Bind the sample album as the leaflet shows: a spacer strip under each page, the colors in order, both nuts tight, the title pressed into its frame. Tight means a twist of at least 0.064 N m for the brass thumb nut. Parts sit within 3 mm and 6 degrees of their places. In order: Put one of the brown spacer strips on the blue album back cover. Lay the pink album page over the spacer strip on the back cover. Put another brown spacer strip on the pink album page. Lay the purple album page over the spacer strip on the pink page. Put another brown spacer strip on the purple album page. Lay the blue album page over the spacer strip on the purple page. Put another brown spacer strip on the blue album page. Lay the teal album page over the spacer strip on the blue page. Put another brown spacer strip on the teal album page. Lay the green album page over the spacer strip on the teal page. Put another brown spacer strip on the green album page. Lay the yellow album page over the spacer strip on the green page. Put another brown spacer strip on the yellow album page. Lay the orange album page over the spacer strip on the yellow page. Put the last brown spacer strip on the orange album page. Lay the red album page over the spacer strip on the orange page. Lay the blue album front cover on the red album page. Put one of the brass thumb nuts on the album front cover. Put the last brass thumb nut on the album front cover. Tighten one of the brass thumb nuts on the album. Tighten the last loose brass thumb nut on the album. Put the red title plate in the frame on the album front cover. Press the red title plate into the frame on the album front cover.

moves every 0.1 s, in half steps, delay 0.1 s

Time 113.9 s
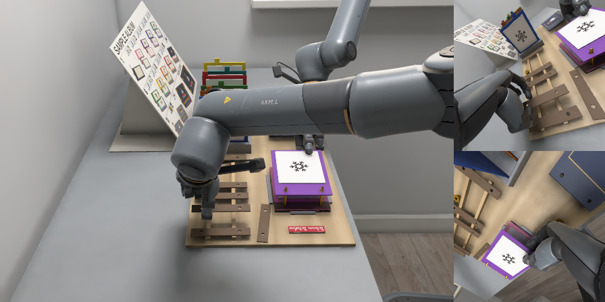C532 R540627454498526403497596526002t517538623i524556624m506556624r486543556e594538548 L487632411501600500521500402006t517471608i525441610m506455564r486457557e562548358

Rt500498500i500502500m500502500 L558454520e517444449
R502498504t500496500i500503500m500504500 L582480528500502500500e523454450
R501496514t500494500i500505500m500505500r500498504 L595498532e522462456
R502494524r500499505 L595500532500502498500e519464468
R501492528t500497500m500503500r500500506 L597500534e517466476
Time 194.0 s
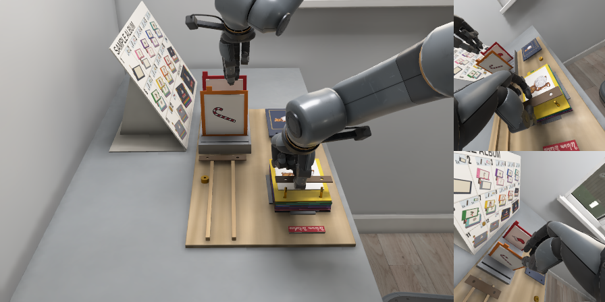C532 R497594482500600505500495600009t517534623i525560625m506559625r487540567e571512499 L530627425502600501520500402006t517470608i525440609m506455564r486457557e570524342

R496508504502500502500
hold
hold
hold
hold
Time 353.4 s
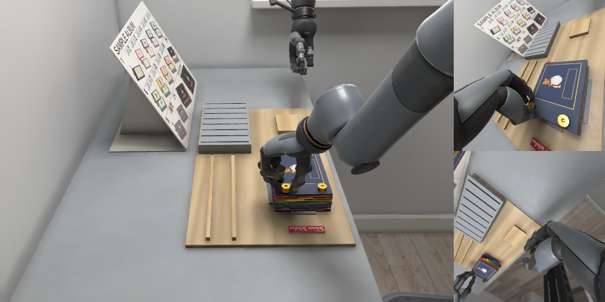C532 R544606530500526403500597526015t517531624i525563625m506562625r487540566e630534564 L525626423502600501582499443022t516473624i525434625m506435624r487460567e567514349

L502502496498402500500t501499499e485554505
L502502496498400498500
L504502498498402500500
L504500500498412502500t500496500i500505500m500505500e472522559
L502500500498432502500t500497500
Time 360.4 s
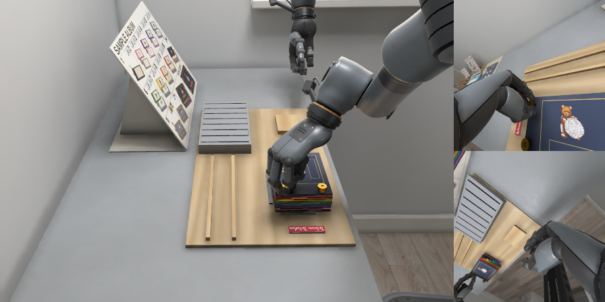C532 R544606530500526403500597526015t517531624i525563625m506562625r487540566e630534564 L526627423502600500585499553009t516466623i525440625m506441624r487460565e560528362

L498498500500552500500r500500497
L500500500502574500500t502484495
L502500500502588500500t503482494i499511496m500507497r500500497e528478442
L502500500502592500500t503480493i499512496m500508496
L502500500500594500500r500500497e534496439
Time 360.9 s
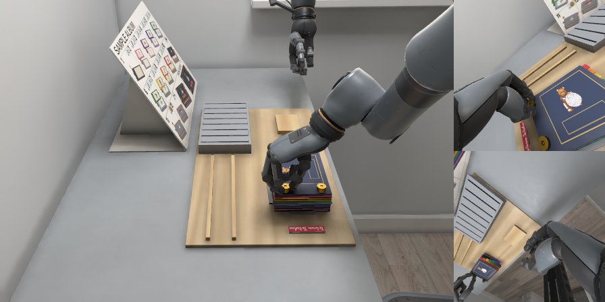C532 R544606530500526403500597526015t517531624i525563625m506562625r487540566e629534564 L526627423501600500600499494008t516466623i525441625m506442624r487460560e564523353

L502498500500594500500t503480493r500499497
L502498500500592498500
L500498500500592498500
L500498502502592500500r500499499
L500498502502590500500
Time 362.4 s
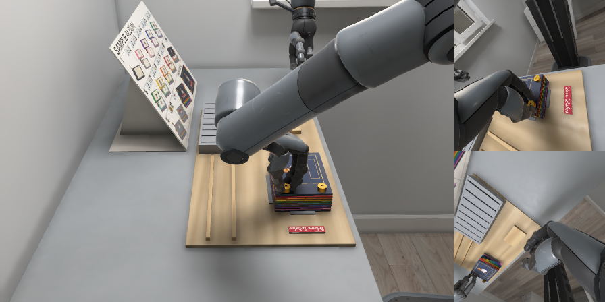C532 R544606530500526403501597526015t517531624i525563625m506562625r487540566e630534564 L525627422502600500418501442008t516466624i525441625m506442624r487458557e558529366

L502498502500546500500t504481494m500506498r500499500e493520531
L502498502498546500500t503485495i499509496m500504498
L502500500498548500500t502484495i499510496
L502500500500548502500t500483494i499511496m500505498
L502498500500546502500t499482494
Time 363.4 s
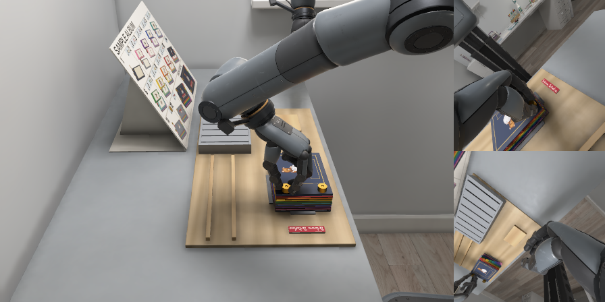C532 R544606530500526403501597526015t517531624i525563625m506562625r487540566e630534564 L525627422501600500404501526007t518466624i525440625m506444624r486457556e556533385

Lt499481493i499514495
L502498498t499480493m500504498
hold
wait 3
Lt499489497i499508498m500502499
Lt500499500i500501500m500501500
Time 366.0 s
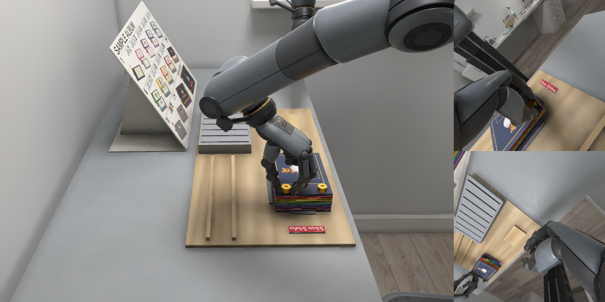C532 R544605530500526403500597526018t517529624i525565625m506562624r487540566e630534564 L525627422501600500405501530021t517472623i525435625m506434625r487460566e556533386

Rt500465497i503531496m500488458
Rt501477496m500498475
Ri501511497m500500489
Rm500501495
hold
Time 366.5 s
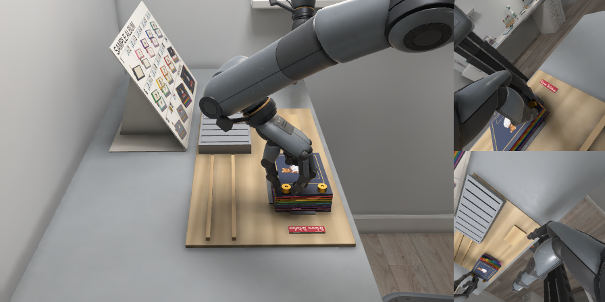C532 R544605530500526403500597526067t517489622i528601625m506543579r487540566e630534564 L525627422501600500405501530021t517472623i525435625m506434625r487460566e556533386

R499500488502492502500t500505501i500495500
R493504465507478507500t500511502i499488501
R488506440515462514500t500511501 L500488500
R484508420520450518500t500512499i499488496 L500466500
R483508406522442520500t500511493i499488490 L503448488
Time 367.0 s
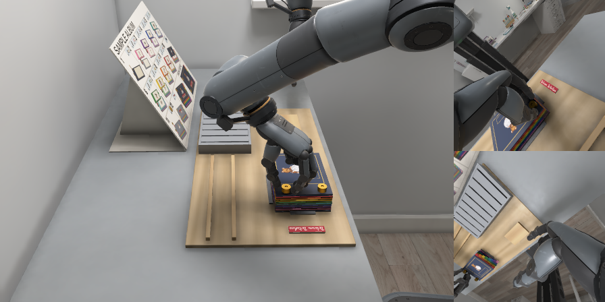C532 R543606523513532406491595531056t517497624i528594625m506544575r487540566e626536564 L526626422501600500405501530021t517472623i525435625m506434625r487460566e556532386

R486508402522440520500t500512488i499487485 L511438467
R486508400524440521500t500512486i499490488 L520438444
R486508398524440521500t500510489i499490493 L527446428
R486508398522440520500t500510494i499490498e429520463 L530454419e522456420
R488510398522440520500t500510498i499490499e426516456 L530456417e528462418
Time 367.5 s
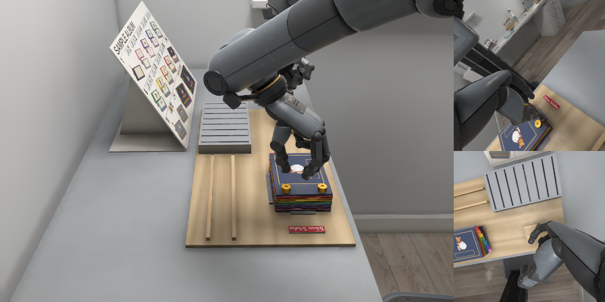C532 R541610499551556434455582534028t517515610i527576610m506544575r487540566e611544558 L529611412500600500405500531021t517472623i525435625m506434625r487460566e558517373

R488510400522440520500t500510500i500495500 L528458418e534464423
R490510400522440520500t500505500i500499500 L530458419498500498500
R492510401520440522500t500499499i500498499m500500499 L527464426
R494512399512438525500t500495500i500498500m500499500 L522480442
R494512399501438526500t500501500m500499500 L514494463
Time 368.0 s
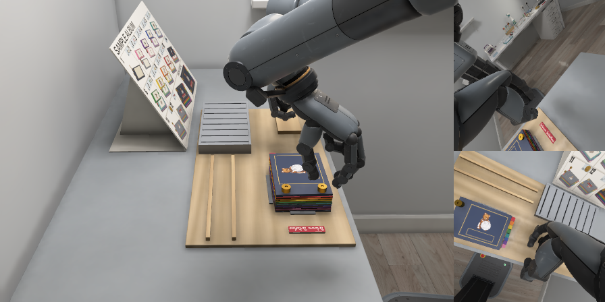C532 R538613473563576482426565514013t518526608i526567609m506544575r487540566e591549543 L537599391501600500405501531021t517472623i525435625m506434625r487460566e568508352

R494512403491440525500m500500501 L506500484
R493512407483440526500t500504500
R493512409479440526500t500501499i500497499e481516466
R495512409479442524500t500505498i499494497m500500497r500500498e482516464
R495512407479442524500t500499500i500499500m500500499r500500501e484518462
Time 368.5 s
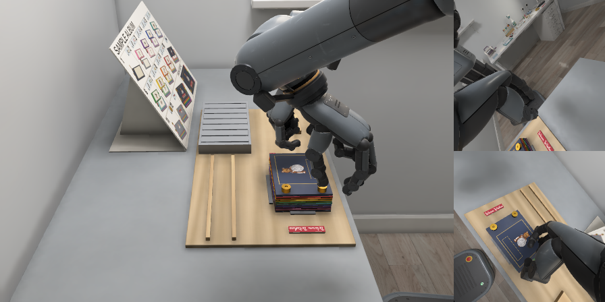C532 R536617448545589508418544463011t518526608i526565609m506544575r487540566e582554531 L539599386501600500405501531021t517472623i525435625m506434625r487460566e570507349

R495512407479440526500t500503499i500498499m500500499r500500499e486518462
R495512409479440526500t499499501i500504502m500500501r500500501
R495512413479440524500t500500501m500500501 L500500500
R495514411479440524500r500500501
R494522415479444524500
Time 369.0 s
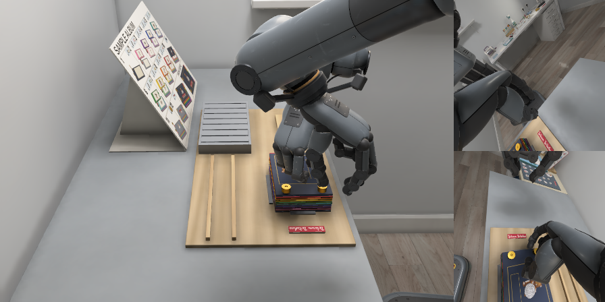C532 R534620422518598510447518417009t517528607i525564609m506544574r487540566e578558519 L539599386501600500405501531021t517472623i525435625m506434625r487460566e570507349

R493542425482450522500
R495558447486462517500
R496566476
R498556496496496502500
R500530504
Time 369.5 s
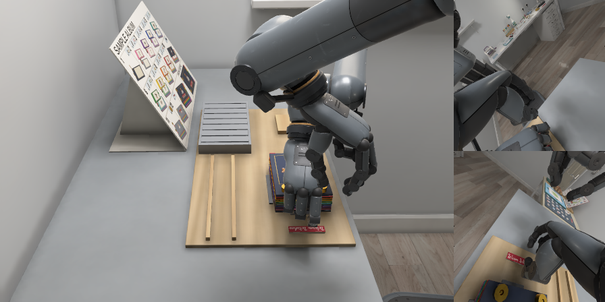C532 R532632405500600501482501402010t517528608i526565609m506544575r487540567e576565506 L539599386501600500405501531021t517472623i525435625m506434625r487460566e570507349

hold
hold
hold
hold
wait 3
L500476500
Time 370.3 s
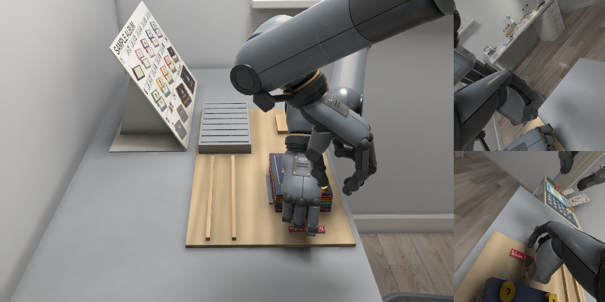C532 R532636405500600500482500402010t517528608i526565609m506544575r487540567e577567505 L539599386501600500405501531021t517472623i525435625m506434625r487460566e570507349

L500450500
L500426500
L502414500
L502420500e520466496
L502440500
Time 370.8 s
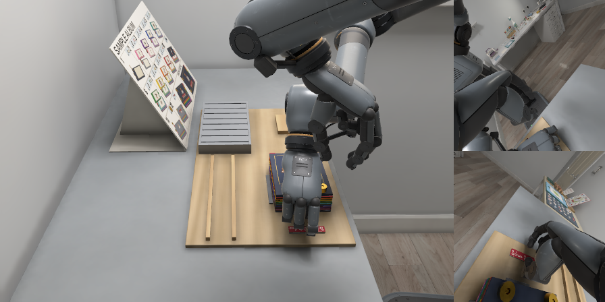C532 R532636405500600500482500402010t517528608i526565609m506544575r487540567e577567505 L539584386501600500405501531021t517472623i525435625m506434625r487460566e574501347

L500468502
hold
L498500500
hold
hold
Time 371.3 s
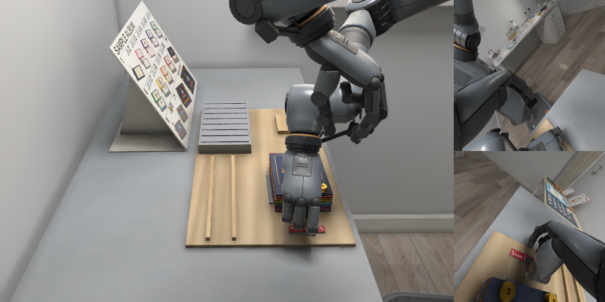C532 R532636405500600500482500402010t517528608i526565609m506544575r487540567e577567505 L539576386501600500405501531021t517472623i525435625m506434625r487460566e576498346

L502500504502500502500
L499502514506498503500
L497504528514498503500
L496508542522496502500
L495508554530494505500
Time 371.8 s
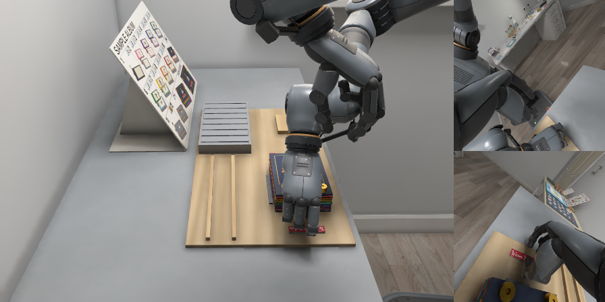C532 R532636405500600500482500402010t517528608i526565609m506544575r487540567e577567505 L538576389500600505405498530021t517472623i525435625m506434625r487460566e576498346

L491504567535492508500
L490496579541488508500
L485490589547484509500
L480482595553478509500
L477474592558470508500e507536471
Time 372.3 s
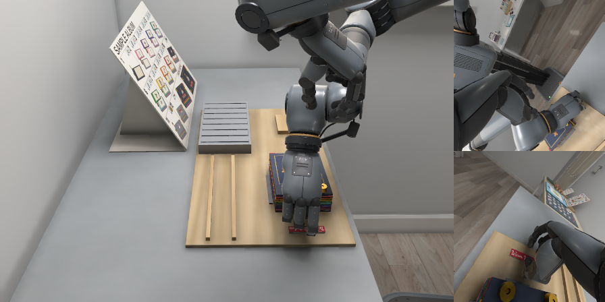C532 R532636405500600500482500402010t517528608i526565609m506544575r487540567e577567505 L535576409491592537403484517021t517472623i525435625m506434625r487460566e576503344

L476470578556464504500e512546461
L477474552546460499500e516548457
L479480524539458494500e525550452
L481486506533456491500e533550449
L479486494531452489500e539542452
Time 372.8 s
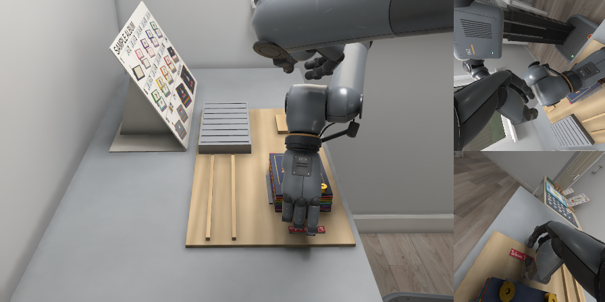C532 R532636405500600500482500402010t517528608i526565609m506544575r487540567e577567505 L528569428471569566404483476021t517472623i525435625m506434625r487460566e579514335

L475482487531450489500e543540454
L469482487531448487500e545540456
L463486490536446483500e540540464
L453492491540444482500e533540473
R500500500e496494500 L443506484538440480500e530544477
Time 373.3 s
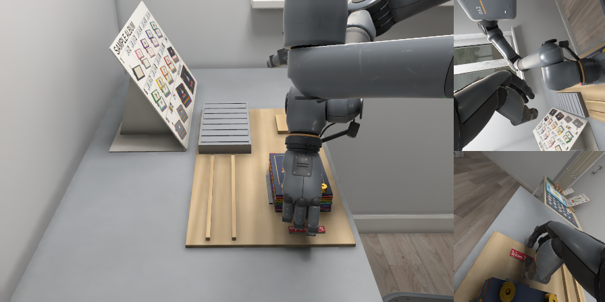C532 R532635405500600500482500402010t517528608i526565609m506544575r487540567e577567505 L519565426447555564426507433021t517472623i525435625m506434625r487460566e589525324

L441528468531436475500
L447552448521432468500
L456572433514432463500
L467574430508436461500e534536483
L474554441506446462500e523522488
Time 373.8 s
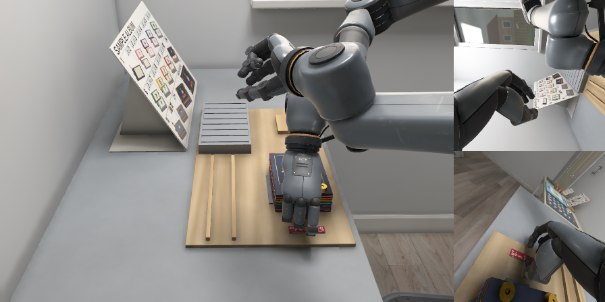C532 R532636405500600500482500402010t517528608i526565609m506544575r487540567e577566505 L505575414430559539482538409021t517472623i525435625m506434625r487460566e597536318

L478524464505462470500e510512497
Re498502500 L481502484505474474500e500510500
L488490497504484476500e494506503
L498490502502490476500e494508503
L506492499499492474500e494506503
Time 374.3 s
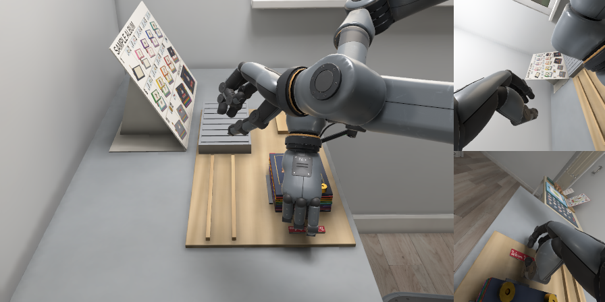C532 R532636405500600500482500402010t517528608i526565609m506544575r487540567e577566505 L500582405440577520523542412021t517472623i525435625m506434625r487460566e600539317

L515502487495492469500e498508502
L525506472489494465500e504506498
L532508461485496464500e508506497
L536506457485498466500e515508493
L540506460487500469500e513510495
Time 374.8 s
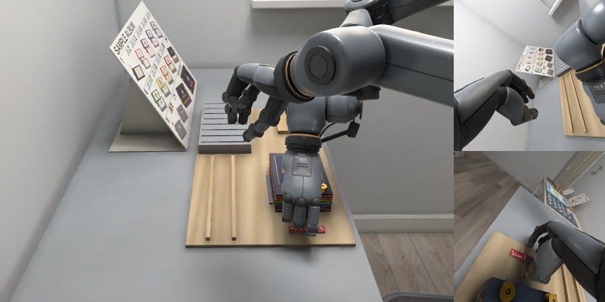C532 R532636405500600500482500402010t517528608i526565609m506544575r487540567e577566506 L505583400463592512539527412021t517472623i525435625m506434625r487460566e600541317

L542502464489504471500e513510495
L544498466489506473500e508504497
L541496472490506475500e511504495
L539494476492506479500e508506497
L534492479494508483500e508504497
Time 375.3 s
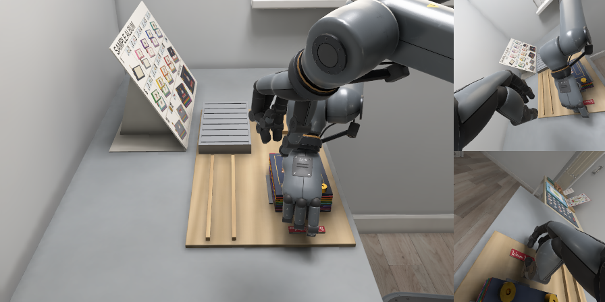C532 R532636405500600500482500402010t517528608i526565609m506544575r487540567e577566505 L518583390489599503540507409021t517472623i525435625m506434625r487460566e604542315

L530494485495506485500e502504500
L523494488497504488500e504502498
L515496491499504492500e504502498
L509498495498504496500
hold
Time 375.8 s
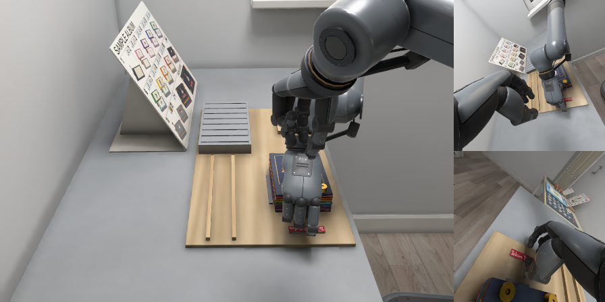C532 R532635405500600500482500402010t517528608i526565609m506544575r487540567e577566505 L526581386500600500535500406021t517472623i525435625m506434625r487460566e605543315

hold
hold
R500502500
R500506500
R500508502
R500510502
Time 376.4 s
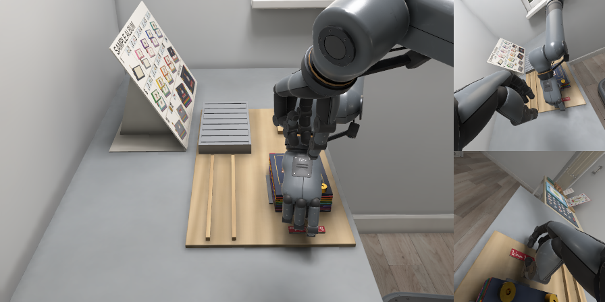C532 R532636405500600500482500402010t517528608i526565609m506544575r487540567e577566505 L526581386501600500534499406021t517472623i525435625m506434625r487460566e605543315

R500510502
R500510502500500498500
R500508502
R500508500
R500508500
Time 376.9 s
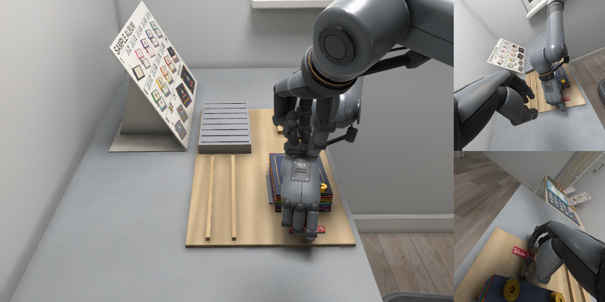C532 R532639406501600500482500402010t517528608i526565609m506544575r487540567e577567504 L526581386501600500534499406021t517472623i525435625m506434625r487460566e605543315

hold
R500504500
hold
R500502502
R500502500
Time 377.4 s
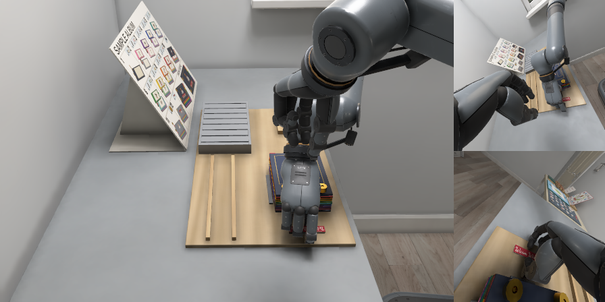C532 R532640406501600500482500402010t517528608i526565609m506544575r487540567e577568504 L526581386501600500534499406021t517472623i525435625m506434625r487460566e605543315

R500502500
R500502500
R500504500
R500500500
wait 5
Rt499502500i500499500
Rt500505500i500495500
R502502500
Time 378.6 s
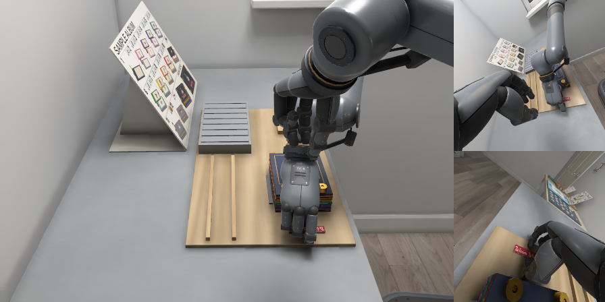C532 R532641406501600500482500402009t517528608i526564609m506544575r487540567e578568504 L526581386501600500534499406021t517472623i525435625m506434625r487460566e605543315

Ri499495500
R500504500i500495500
Rt500497500i500499500
Rt500499499i500498499m500500499r500500499
R500504502t500501499i500498498m500500497r500500497
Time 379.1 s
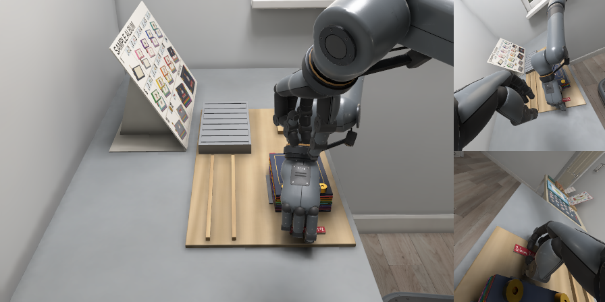C532 R532641405501600500482500402004t517531608i525559609m506544575r487540567e578568504 L526581386501600500534499406021t517472623i525435625m506434625r487460566e605543315

Rt500503499i499496498
Rm500500497r500500497
Rm500500497r500500497
Ri500495498m500500497r500500497
Rt501503499m500500497r500500497
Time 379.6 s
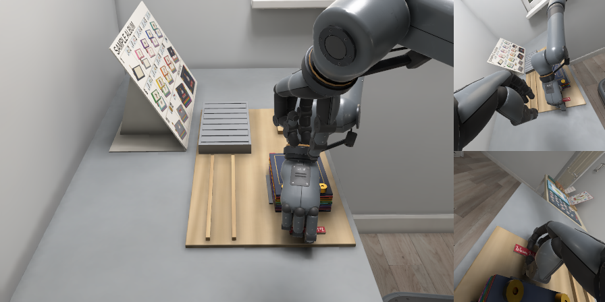C532 R532641405501600500482500402003t517532607i525559608m506544570r487540562e578568504 L526581385501600500534499406021t517472623i525435625m506434625r487460566e605543315

Rm500500497r500500497
R500498502m500500497
R500494502m500500497r500501498
R500488502
R500482500m500501498
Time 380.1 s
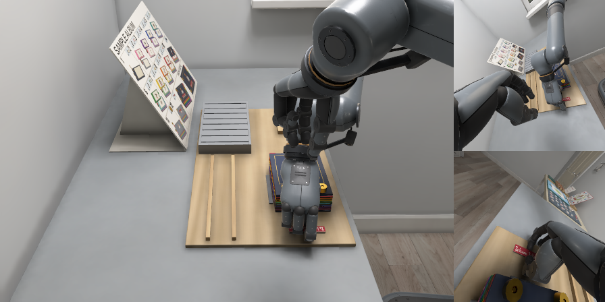C532 R532640406501600500482500402003t517531607i525558608m506544566r487541558e578568504 L526581386501600500534499406021t517472623i525435625m506434625r487460566e605543315

R500466500r500501499
R500450500
R502434504500506500500
R503424512500516500500
R505444527502532498500
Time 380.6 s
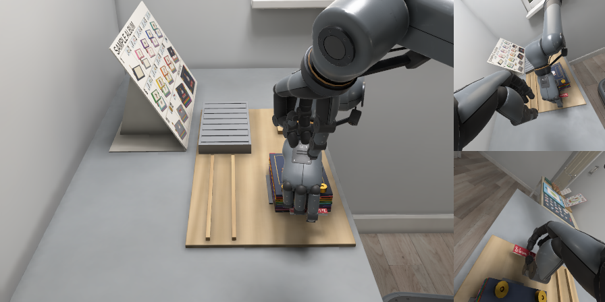C532 R532628406500600500478500402004t517531607i525558608m506545564r487542557e576564508 L526581386501600500534499406021t517472623i525435625m506434625r487460566e605543315

R510476541502550498500
R513498552502560498500
R515502554502564498500
R513502552502564498500
R513502552502564498500
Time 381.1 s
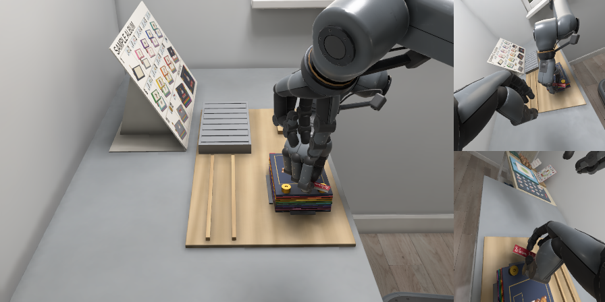C532 R535622419502600501434502425004t517531607i525558608m506545564r487542557e582567520 L526581386501600500534499406021t517472623i525435625m506434625r487460566e605543315

R513504552502564498500
R513504552504562498500e527526513
R513502554504562498500e521522506
R513502554504564498500e520524502
R513502552504564496500
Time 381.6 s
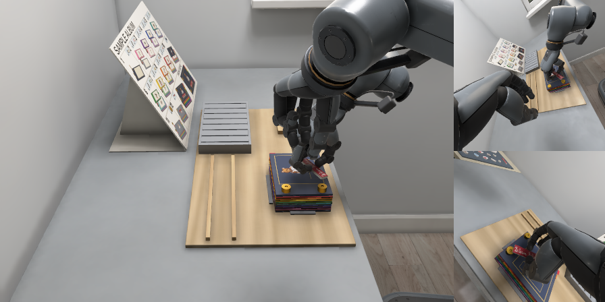C532 R538622433503600500403503474004t517531607i525558608m506545564r487542557e591576525 L526581386501600500534499406021t517472623i525435625m506434625r487460566e605543315

R513502550504562496500
R510518539504548498500
R508536525502530498500
R505534513502514498500
R502516504t500504498i500497499r500501500
